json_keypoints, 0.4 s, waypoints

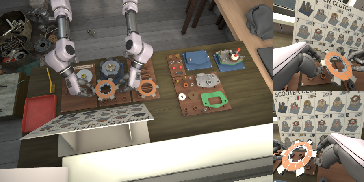R 499 -88 80, 3 62 -78, 98 -17 -10, 6, tips 15 31 124, 22 60 125, 5 45 63, -12 43 55, -28 40 51. L 498 49 78, 3 -75 -66, -98 -15 12, 6, tips 15 -31 124, 22 -60 125, 5 -45 63, -12 -43 55, -28 -40 51. Base. Camera 863 85 814, -41 6 -91, 15 99 0
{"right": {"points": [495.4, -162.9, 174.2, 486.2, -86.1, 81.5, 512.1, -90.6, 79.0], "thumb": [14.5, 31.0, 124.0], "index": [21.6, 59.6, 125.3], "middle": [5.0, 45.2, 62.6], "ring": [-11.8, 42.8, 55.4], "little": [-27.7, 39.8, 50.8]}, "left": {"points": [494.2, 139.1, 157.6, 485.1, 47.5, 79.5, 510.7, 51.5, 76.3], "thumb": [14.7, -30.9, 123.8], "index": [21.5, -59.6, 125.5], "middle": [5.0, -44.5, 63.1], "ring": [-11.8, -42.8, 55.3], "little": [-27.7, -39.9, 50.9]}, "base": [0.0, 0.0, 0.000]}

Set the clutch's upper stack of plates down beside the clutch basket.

{"right": {"points": [503.0, -159.6, 138.1, 495.1, -88.0, 41.6, 514.7, -91.5, 39.5], "thumb": [18.2, 47.2, 118.9], "index": [20.6, 43.2, 118.7], "middle": [5.0, 44.9, 63.2], "ring": [-11.6, 42.6, 55.6], "little": [-27.5, 39.9, 50.8]}, "left": {"points": [501.7, 132.0, 125.2, 493.9, 47.0, 40.2, 513.5, 50.2, 37.6], "thumb": [18.5, -48.0, 118.1], "index": [20.6, -42.2, 118.6], "middle": [5.0, -44.1, 63.1], "ring": [-11.6, -42.4, 55.6], "little": [-27.4, -39.6, 51.2]}, "base": [-0.1, 0.2, 0.000]}
